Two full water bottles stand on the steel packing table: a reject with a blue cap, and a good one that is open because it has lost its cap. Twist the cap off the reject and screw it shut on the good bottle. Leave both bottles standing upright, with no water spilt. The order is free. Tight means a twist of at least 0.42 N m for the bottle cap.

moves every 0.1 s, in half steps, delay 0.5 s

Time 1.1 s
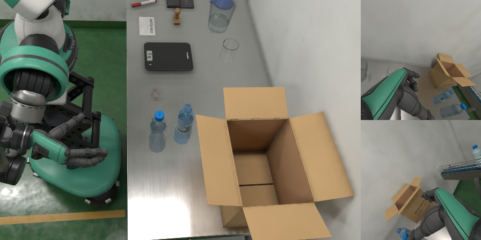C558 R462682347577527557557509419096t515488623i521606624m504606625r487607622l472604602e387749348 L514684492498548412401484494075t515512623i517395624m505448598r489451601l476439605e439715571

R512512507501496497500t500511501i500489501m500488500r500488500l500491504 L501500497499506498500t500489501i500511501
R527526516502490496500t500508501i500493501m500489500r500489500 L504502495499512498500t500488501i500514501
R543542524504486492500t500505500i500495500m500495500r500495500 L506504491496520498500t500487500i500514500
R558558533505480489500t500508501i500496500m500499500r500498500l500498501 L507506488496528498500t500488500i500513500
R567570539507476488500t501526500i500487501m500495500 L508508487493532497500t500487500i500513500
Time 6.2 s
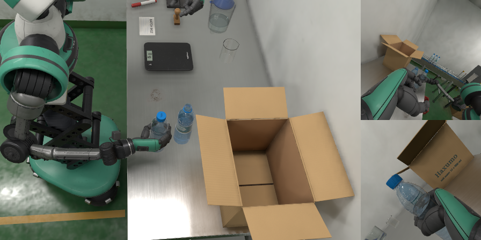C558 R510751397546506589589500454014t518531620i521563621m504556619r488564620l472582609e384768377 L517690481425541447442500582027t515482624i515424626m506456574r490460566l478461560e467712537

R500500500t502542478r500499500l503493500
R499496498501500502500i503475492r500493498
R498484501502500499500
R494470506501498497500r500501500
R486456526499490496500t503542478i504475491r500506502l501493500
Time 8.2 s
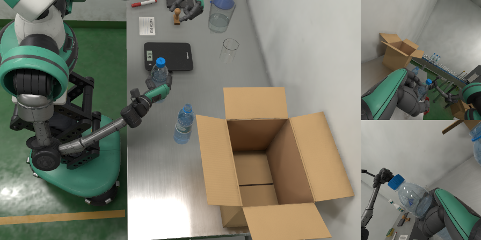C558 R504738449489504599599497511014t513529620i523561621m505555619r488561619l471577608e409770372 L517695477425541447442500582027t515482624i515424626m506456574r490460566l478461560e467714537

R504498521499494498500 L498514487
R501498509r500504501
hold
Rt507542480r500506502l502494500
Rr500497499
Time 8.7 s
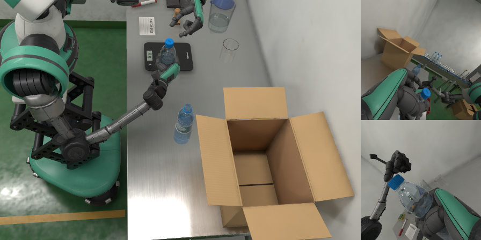C558 R508738470467505594594498534014t514529620i523561621m505555619r488564620l472576608e431770381 L518705470425541448442500582027t515482624i515424626m506456574r490460566l478461560e466720534

Rr500494498 L500498500
Rt506543479r500497499
Rr500503501
Rr500506502
Rr500503501
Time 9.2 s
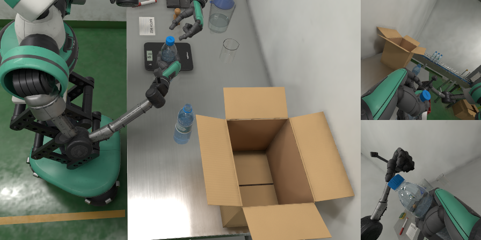C558 R509738472465505594594497535014t514529620i523561621m505555619r488566621l472576608e433770383 L518706469425541448442500582027t515482624i515424626m506456574r490460566l478461560e466721534

Rr500497499
L497498499
hold
Rt507542480i497482495r500502501l502494500
hold
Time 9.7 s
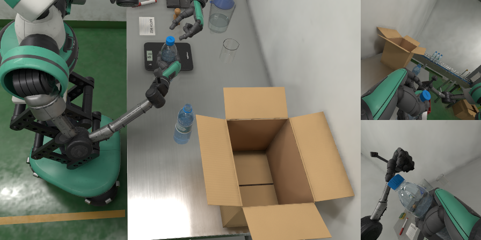C558 R509738472465505594594497535014t514529620i523561621m505555619r488566621l472576608e433770383 L518706469425541448442500582027t515482624i515424626m506456574r490460566l478461560e466720534

Ri498481494r500504501
L497500499
Rr500499500 L494506499
Rr500494498 L492514496
L488522493
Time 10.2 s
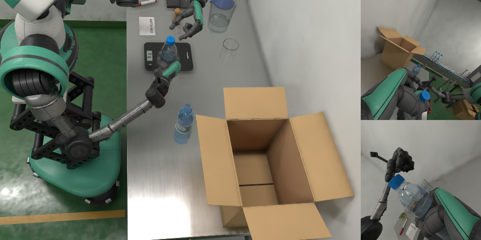C558 R509738472465505594594497535014t514529620i521562622m505555619r488563621l473574608e433770383 L518706469425541448442500582027t515482624i515424626m506456574r490460566l478461560e466721534

Rr500502501l500496500 L484528491498498501500
Rr500506502 L479528487
L477524487
L476514485
Rr500495499l500496500 L478506486t500497500i500503500
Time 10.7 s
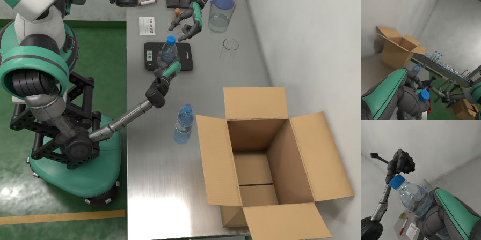C558 R509738472465505594594497535014t514529620i520562621m505555619r488562620l473573608e433770383 L517708468425541448442500582027t515482624i515424626m506456574r490460566l478461560e466722534

Rr500494498 L483500489t500491500i500509500
Rr500498499 L491500494t499488500i500513500
Ri501479493r500505501l500495500 L492500496t500489500i501512500
L492500496t500494499i501508498
Ri499480494r500499500 L492500496t503475491i505527489m500500499r500499498l500499498
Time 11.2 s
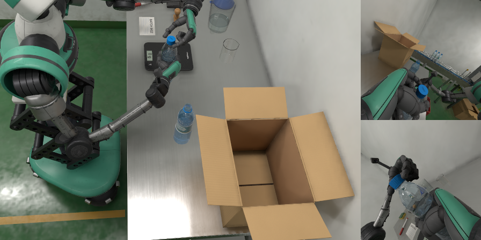C558 R509738472465505594594497535014t514529620i519562621m505555619r488567622l473572608e433770383 L512713465426540447442500581027t515482624i515424626m506456574r490460566l478461560e462729537

R500496500i497482494r500493498 Lt506456474i509544472m500500497r500500497l501500497
Lt509447461i507549459m500500497r500500497l501499497
Rt507542480i498480494r500503501 Li503543464m500500498r500500497l501499497
Lt507453468i506540470m500500499r500500497
Lt509451463i509544465m500501500r500500497l500500498
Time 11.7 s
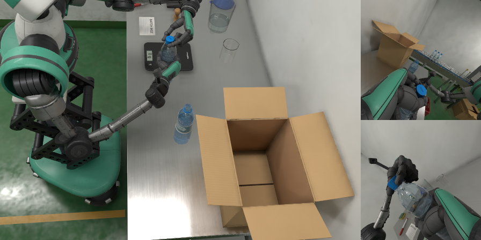C558 R509738472466505594594497535014t515529620i524561621m505555619r488567621l474573608e433770383 L510713463426540447442500581009t515470624i517436625m506456573r490460566l478461560e461731537

Ri500478492r500501500 Lr500500497l500500498
Rr500498499 Lm500502500l500500498
Ri499480494r500497499 Lt508452464i509544466r500499497l500499498
hold
R499498498497504499500
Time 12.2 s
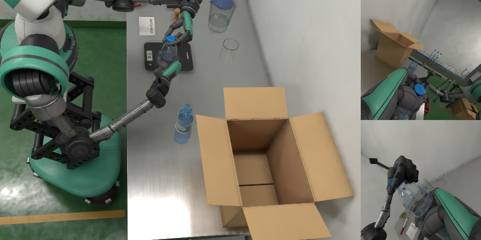C558 R509738472464505593593497536015t515529620i520562622m505555619r488565621l472572608e434770383 L510714463425540447442500582002t516464622i518443622m506452565r490460561l479460555e461731537

Ri499479493r500502501 Lt508452463r499499499l500499499
hold
Ri500478492r500503501
Lr500499499
Ri500480494l502496500
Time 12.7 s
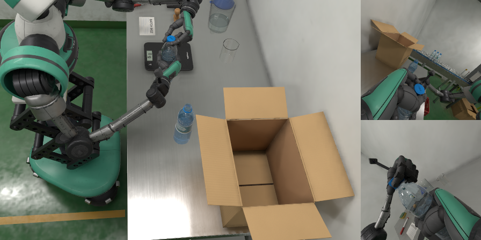C558 R509738472464504593593497536015t516529620i520563622m505555619r488563620l472572608e434770383 L510713463425540447442500582002t517464622i518443622m506451565r491459557l479459552e461731537

Rr500498499e505492482
Re517476450
Re528460426
Re532450418
R499502496e532446426
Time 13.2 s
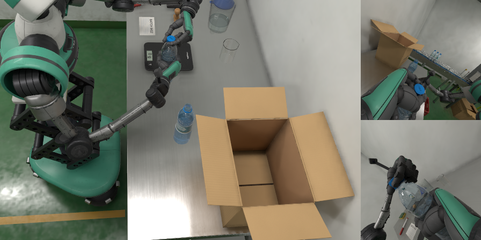C558 R509738472465505594594497535014t516529620i521561621m505555619r488566622l472572608e433770383 L510713463425540447443500582002t517464622i518443622m506451565r490458556l478458551e461731537

Re532444433
Re532442440
Re531440448
Re529442457
R501502497e526444463
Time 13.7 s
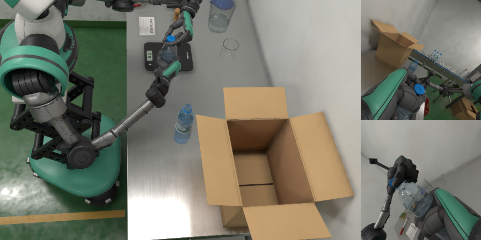C558 R509738472465505594594497535015t516529620i520562622m505555619r488564621l472572608e438764372 L510713463425540447442500582002t517464622i518443622m506451565r490458556l478458551e461731537

R501504497497502502500e525448469
Re523450473
Rt505542480i500479493r500499500e519454478 Lt509451463
Re518456481
R499502496497504499500e513462484 L498496501502496499500
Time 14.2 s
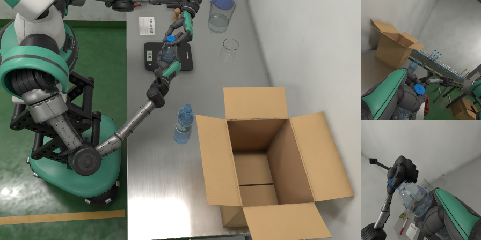C558 R509737472465505593593497535015t516529620i520562622m505555619r488564621l472572608e446750359 L510714463425540447442500582002t517464622i518443622m506451565r490458556l478458551e461731537

R501502497498510501500r500503501e506476487 L497496499503486498500
R502500499498516501500 L497494499505474497500
R503500501498524501500 L496494501503462498500
R504500499498532501500i498481494r500498499 L497496502502450499500t510450462i509544467
R504500499500540500500 L497496499503438498500
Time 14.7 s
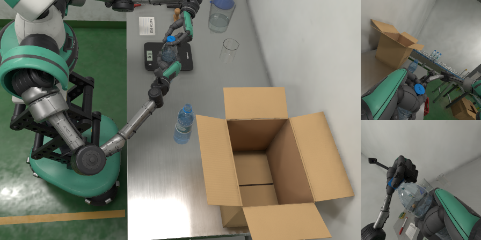C558 R509738472465505593593497535014t516529620i521562622m505555619r488563621l473572608e451740353 L510714463425539447442500582002t516464622i518443622m506451565r490458556l478458551e461731537

R506500498501544502500e503482493 L497496499503432498500
R506500498501546502500e506490501 L497496499503428498500
R506502498498544501500 L497498499502428499500
R506500498498544501500 L497496499501428497500e454494550
R506500498498544501500 L497498499502430499500
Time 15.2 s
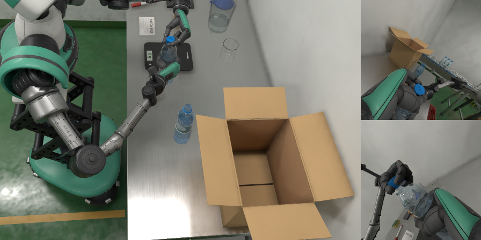C558 R511738472480506598598497520014t515529620i520561622m505555619r488565621l473572608e452735351 L510714462441540430423499564003t517465622i518443622m506451565r490458556l478458551e455736545

R508498497500546500500 L497496499502428499500
R508498497500546500500 L499496498502428499500e504522481
R506498498500546500500 L499496498502428499500
R506498501502540499500 L499496498502434499500
R506496501502532499500 L499494498502446499500
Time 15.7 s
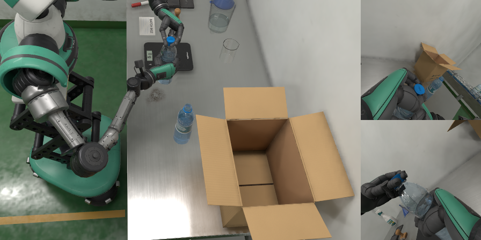C558 R513738472516506598599497484014t515529620i519561622m505555619r488564620l472571608e453732351 L511714460490541409401500511002t518464622i518443622m506451565r490458556l478458551e441737560

R504496499502524499500 L498494497502460499500e541476475
R503498501502520499500 L498494497500466500500e550410514
R504498502502520499500 L499494498500464500500e560362525
R504498502500526500500 L501496502500456500500e565354497
R503498501500530500500 L501496502500450500500e564384460
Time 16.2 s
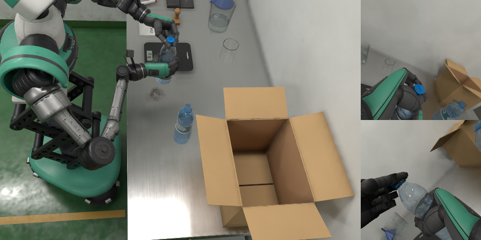C558 R516738471550506586586496450014t516529620i519562622m505555619r488564620l472571608e457740360 L513714460541541418410500456001t519464622i517443622m506452564r490458556l478458551e443742555

R503496501502528499500 L500494500500454500500e554428440
R503496501502522499500 L499494498500464500500t504461477i506534480m500502500e539462447
R501498502502512499500t504542480l500496500 L497496499501480502500t501487495i501511496m500500501
L497496502t501500500i500499500e508482490
L495496503t501500500i500498500e501480504
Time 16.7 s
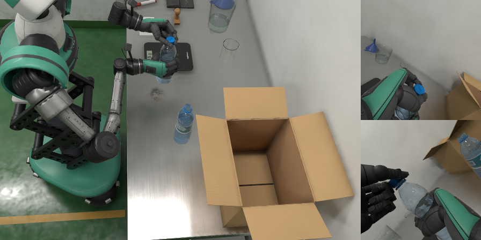C558 R518738470567507574574496433014t516529620i519562622m505555619r488564620l472571608e459746368 L514713461566540436430501428002t519464622i517443622m506452564r490458556l478458551e455721554

L492496506t501500499i500499499e497478507
L489498505t501500499i500499499e497482507
R500496500 L487498506t500508500i500492501m500501502r500501502l500501502e497482509
L487500506t498516501i499483502m500503504r500501504e497490507
R500496500501498502500 L490500507500502500500t497517502i499481502m500504506r500503505l501502505
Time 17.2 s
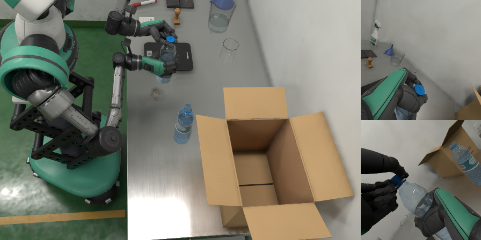C558 R519738469576506565565496424014t515529620i519561622m505555619r488564620l472570608e460749376 L514713462577541451446501416006t517467623i517441623m506451564r490458556l478458551e463710545

R498494501501490502500 L496500505500516500500t498508502i499489501m500503506r500501506l500501504
R497496502501480502500 L502502506498532501500t499501501i499500500l500500503
R495496503500468500500e494470444 L503502508499552503500t499497500i499505500m500500503r500499503l500500502
R493498504498458501500 L504500509501566502500m500500502r500500502
R492498503498452501500 L506500508500578500500r500500502l500500501
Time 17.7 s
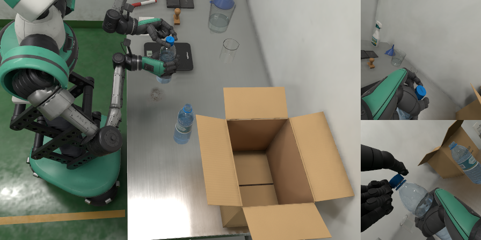C558 R519738469576506565565496424014t515529620i519562622m505555619r488564620l472571608e460750376 L512713463577541451446501416023t517479623i516427625m506454568r490459559l478459553e463705547

R492498503499452503500 L504500507498580501500l500500501
R493496500499458503500 L504496507498570501500
R494498499498464501500 L503496505499558498500
R494498499500468500500 L504496502499552498500l501501501
R494498499500472500500 L505498504500548500500
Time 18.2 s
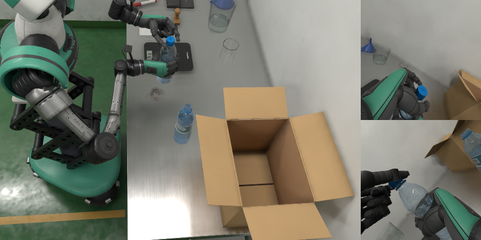C558 R518738471558505581582496442014t515529620i519561622m505555619r488564620l472571608e459745367 L512713463553542426419501442027t515482624i515424625m506456574r490460565l478460558e451706563

R494496499498474501500 L506496506498542501500
R494498499498476501500 L508496504497538499500e515514490
R496498501498476501500 L506498501499538498500e523546484
R496498501498474501500 L503500498500544500500
R494496499500464500500 L505498497500560500500
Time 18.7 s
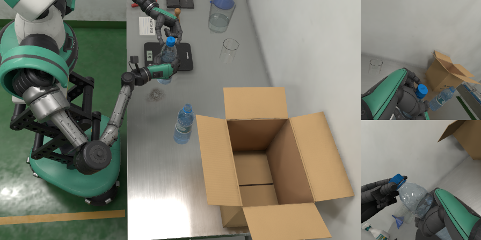C558 R515738472528505596596497472014t515529620i519561622m505555619r488564620l471571608e455737355 L511713463507542409400500493027t515482624i515424625m506456574r490460566l479461559e435703575

R493498497500456500500 L507498496498574501500
R493500497498452501500 L506496494497580499500
R493498497498456501500t504542480i502480493l500496500e492534513 L503496491497574499500t500497500i500503500
R492498496500464500500e492536517 L499496491499560498500t500492500i500509500e567518410
R492502496498474501500e497524514 L494498492500542500500t500489500i500512500e548530417
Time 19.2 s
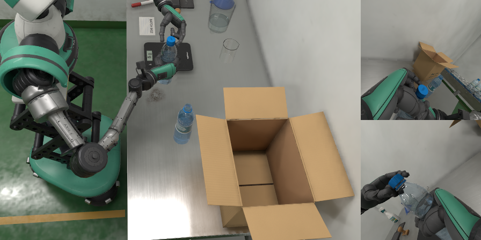C558 R513738473506505600600497494014t515529620i519561622m505555619r488564620l471571608e453733351 L512713464474542413404499528027t515482624i515424625m506456574r490460566l479461559e439707572

Ri498484496e503506508 L491500494500522500500t500489500i501512500e524526450
L489502495t500496499i501506498e506514484
L492500498502502499500t502479492i504523490m500500498r500500498l500500498
Ri499480493 L494498499t505461479i507540477m500500497r500500497
L496498498t508450465i511549463m500500497r500500497l501500497
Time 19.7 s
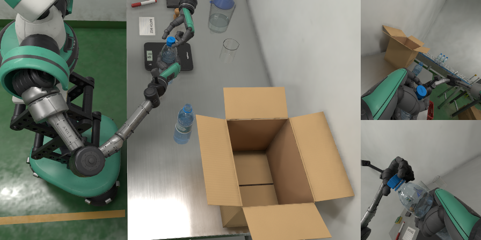C558 R510738472470505595595498530014t515529620i523560621m505555619r488564620l472572608e450739352 L512713464430541442437500577019t515477624i515429625m506456574r490460566l479461559e458716552

Lt507454469i509543469m500500497r500500497
Lt507452467i509544467m500500498r500500497l501499498
Lt507452465i510546465m500500498r500500497l500500498
Lr500500497l500500498
Lt507454466i511547464l500500498
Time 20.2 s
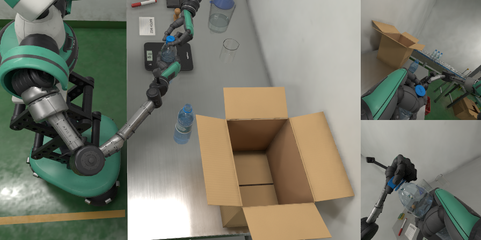C558 R509738472467505594594497534015t514529620i520562622m505555619r488564620l471572608e450740353 L510713463426541447442500581005t516467623i517439623m506456570r490460564l479461558e461719546

Lr500499497l500499498
hold
hold
R500500500500506500500 L498496501500488500500t507454467m500502500r499499499l500499499
R501500502500514500500 L497496502499476498500
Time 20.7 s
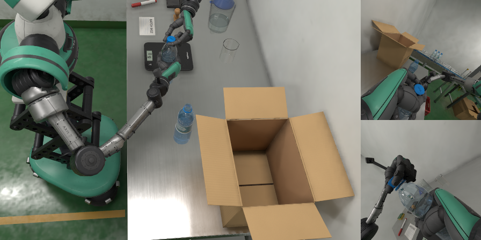C558 R509738472467505594594498533014t515529620i520561621m505555619r488564620l471571608e450740353 L510713463426541447442500581003t517464621i517440623m506451565r490460560l479461554e461720546

R501500502499524498500 L497496502502462499500
R501498502499530498500 L496494501502450499500r500499499l500499499
R503498501500536500500e516452484 L494496499502440499500
R503498501500538500500e519456492 L496496498502436499500
R504500499498540501500l502495500e522466500 L497498499502436499500
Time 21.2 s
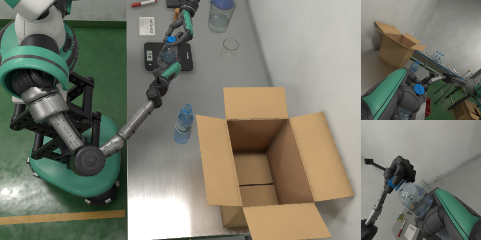C558 R510738472469505595595498531014t515529620i520561621m505555619r488564620l471571608e450739353 L510713463428540443438500578003t517463621i517439623m506451565r490459557l478459552e460720547

R506498498499540498500 L500498500502436499500
R504500499500536500500e519496514 L500500500500440500500
R504498499500532500500 L498496501500446500500
R503498501500532500500 L497498499500448500500
R504498499499534498500 L499498498503444501500
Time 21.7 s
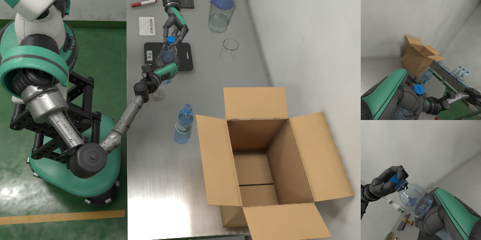C558 R512738473497505600600498503014t515529620i520561621m505555619r488564620l471571608e453731349 L510713461462541417409500542003t517463621i516440623m506451565r490458556l478458551e447721563

R504496499500536500500 L502498499500440500500
R506496498500538500500 L502496499500436500500
R506496498500538500500 L503498498500434500500
R506496498501540497500 L503496498500432500500
R504496499502538499500 L503498498500434500500
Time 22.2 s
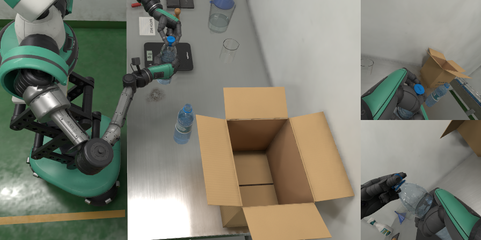C558 R514738472527505596596498473014t515529620i520561621m505555619r488564620l472571608e457730352 L511713460505541409400500495003t518463621i516439623m506451565r490458556l478458551e438711573

R503496501502536499500e517528558 L502498499500436500500e575496414
R502496499502534499500 L502498499500442500500e568470419
R502496499502528499500 L500496500500454500500e553458431
R500498500502520499500 L500498500501466502500t502467482i507535481m500501500e537462451
Lt500491497i501509497m500500501e519470471
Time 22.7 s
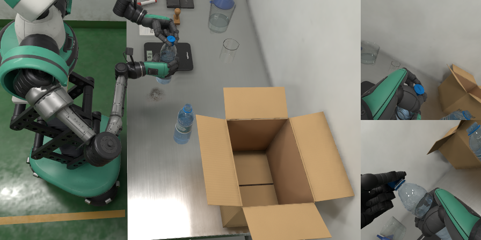C558 R517738471554506584584497446014t515529620i520561621m505555619r488564620l472571608e461737363 L513713461547541422414501449002t518463621i516440623m506451565r490458556l478458551e448717564

R498498501502504499500 L499500503t501500500i500499500
L496500505t501500500i500498500m500500501e499482503
L492500506500498500500t501500499i500499499e499478506
L490498507t501501499i500499500e499478506
L490498507t500510501i500491501m500502503r500502502l500501501e497484507
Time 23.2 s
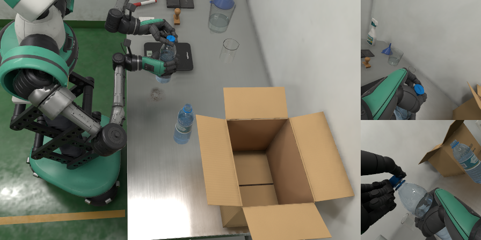C558 R519738470574506567567497426014t515529620i520561621m505555619r488564620l472571608e465743374 L514712461577540450445500417003t517464621i516440623m506451564r490458556l478458551e462711547

L490500507t498516502i499484502m500504506r500502506l501502505e497492507
R500496500501496502500 L492500506501504502500t497516502i499484502m500502504l500501503
R498498501501488502500 L496502505501518502500t498507501i499494501m500501504l501502505
R497496502500478500500 L501500504501536502500t499501500i500502500m500502504r500500502l501501504
R497496502498468501500 L503500508500554500500t500498500r500500502
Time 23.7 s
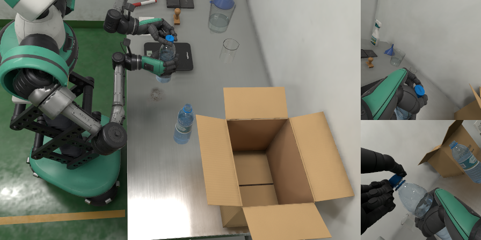C558 R518738470575505566566497425014t514529620i520561621m505555619r488564620l472571608e465743375 L513712462578540451446500416010t518469622i516436623m506451565r490458556l478458551e463706547

R493498504498458501500e486460435 L504500509498566501500r500500502l500500502
R492498503498452501500e480452430 L504500509498578501500r500500502
R491498501498452501500e477454433 L504498507500580500500r500500502l500500501
R492498498498458501500e480462448 L504496507499568498500r500500502
R494500499499466503500 L503496505499556498500
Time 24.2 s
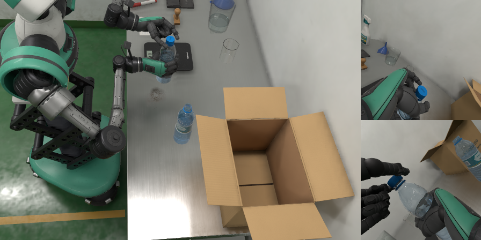C558 R518738470568505573573498432014t514529620i520561621m505555619r488564620l472571608e464742372 L512712463568541439433500425029t515483624i515423625m506456573r490460563l479461558e458705554

R494498499500470500500 L505498504498550501500
R497498499500472500500 L505496504498546501500
R496500498498474501500 L506496506499540498500
R494498499498476501500 L507496503499538498500e515518490
R494498499498478501500 L506498501499538498500
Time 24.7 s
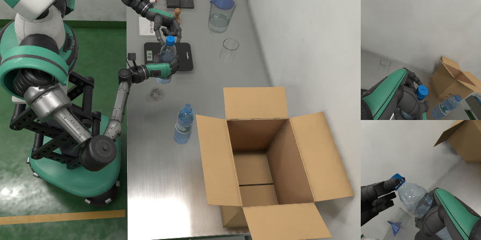C558 R515738472536505593593497464014t514529620i520561621m505555619r488564620l472571608e459733357 L511713463521541411403500477027t515483624i515424625m506457574r490460566l479461559e437705574

R497498499497476499500 L503500498500542500500e532560476
R493498500500466500500 L506500498500556500500
R491496501500456500500 L507498496500572500500
R492498498498452501500 L506496494497580499500
R495500496498454501500 L503496491497576499500t500498500i500502500
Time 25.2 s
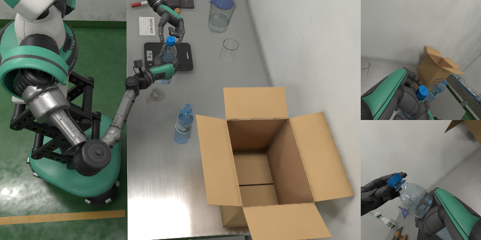C558 R513738472514504599599498486014t514529620i520561621m505555619r488564620l472571608e456729351 L512712464488541410401500513027t515483624i515424625m506457574r490460566l479461559e436702574

R496500493498464501500 L499498491499562498500t500492500i500508500e569514409
R495498496500474500500 L494498492501544497500t500489500i500511500e551524418
R494496499499486498500 L491502494500524500500t500489500i500511500e527528446
R496498501499494498500t505543480l501496500 L491500494500510500500
L492498498t501490497i502513496m500500499r500500499l500500499
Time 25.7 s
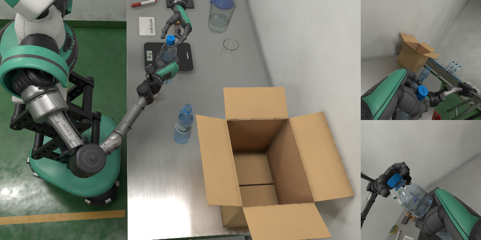C558 R510738473481505598598498520014t514529620i520561621m505555619r488564620l472571608e452733350 L512712465442541429422500563027t515482624i515424625m506457574r490460566l479461559e450715562

L493500497t503470486i506533484m500500498r500500497l500500497
Lt507453469i511547466m500500497l501500497
Lt508451465i510547464m500500497r500500497
Lt508450464i511546464m500500498r500500497l501499498
Lt506455470i509543470m500499498l501500498
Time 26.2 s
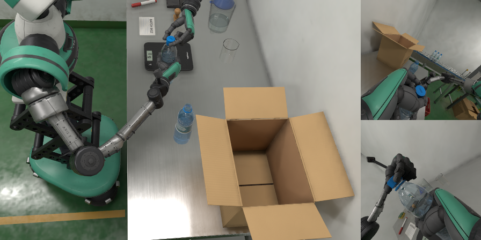C558 R509738472465505594594497535014t514529620i520561621m505555619r488564620l472571608e449742354 L511712463426541447442501581010t515470624i515434626m506457573r490460566l479461559e461720545

L498496501t507452465i511547464r500500497l500500498
Ri500482495 Lm500501499l500500498
Lt506454466i511548463r500499497l500500498
R500500500499504498500 L498498501503494501500l500499498
R500500500499510498500 L496498501503482501500
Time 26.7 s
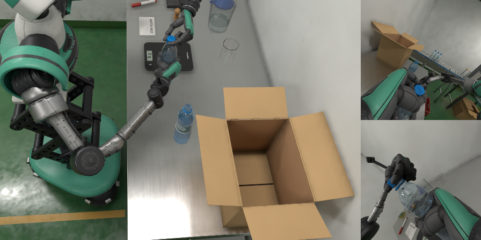C558 R509738472465505594594498535014t515529620i520561621m505555619r488564620l472571608e450742354 L510713463426541447442501582003t518464622i517440623m506453566r490460562l479460555e461720546

R500498500500520500500 L496498501503468501500r500499498l500499499
R501498502500528500500 L496498501502456499500
R502496503499534498500i500480493 L494498499502446499500
R503496501499536498500 L494498499502438499500r499499499l500499499
R505498497497540499500 L496500498503434501500t505458473i509544470m500502500
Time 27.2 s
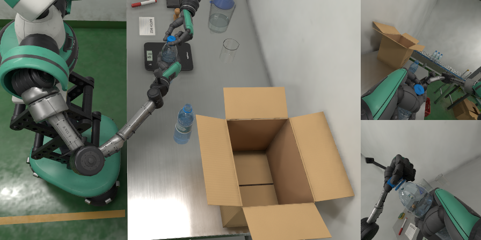C558 R509738472466505594594497534015t515529620i520562622m505555619r488564620l472571608e450742354 L510713463427541445440500580003t517463621i517439623m506451565r490459558l479460552e461720546

R507500496497542499500i500482495 L499502498503434501500t503462478i508541475r500499499
R508498497496540498500 L499500498500438500500t503465480i508539477r500499499
R506498498497536499500 L497500499500442500500t504460475i509543472
R506496498497534499500i500480493 L497500499500446500500
R504496499497534499500 L499500498502446499500t503464480i508539477
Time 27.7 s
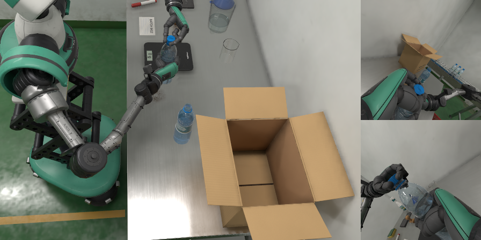C558 R511738473492504600600498508014t515529620i520561621m505555619r488564620l472571608e453731349 L510712462457541420412500547003t518463621i517440623m506451565r490458556l478458551e449721561

R504496499499534498500 L502500499500442500500t504458473i510545469m500502500
R504496499500536500500t505543479i498482495 L502500499500438500500t505454467i511548463
R504494499500538500500 L503498498500434500500
R504494499500540500500 L503496498500432500500t504455467m500502500
R506494498500540500500i500479493 L503494498500432500500
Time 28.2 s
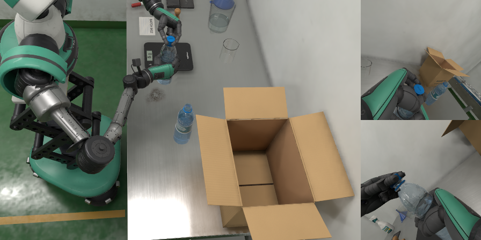C558 R514738472525505597597498476014t515529620i522561622m505555619r488564620l472572608e459725352 L511712460502541409400500498003t518463621i516440623m506451565r490457555l478458551e438712572

R505496497500538500500 L502494499500436500500e578498415
R503496498501536497500e522526558 L502494499500440500500e573472415
R502498499501530497500i498481494 L502494499501450502500e559456427
R503496501500524500500i498483494 L502494499503460501500e544454440
R500496500500514500500i498481494 L500498500503476501500
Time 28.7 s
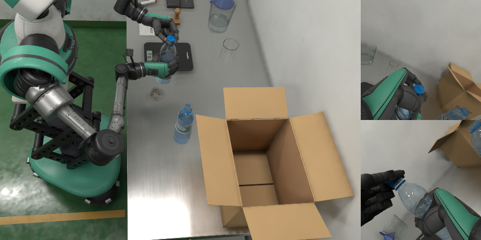C558 R517738471554505584584498446015t515529620i520562622m505555619r488564620l472571608e463732361 L513712461548541423415500447002t520462621i516440623m506452564r490457555l478458551e447717565

hold
hold
Ri501480493 Lt502456469i511547464
Lt500461475i509543471m500502500
Lt498467482i508538478
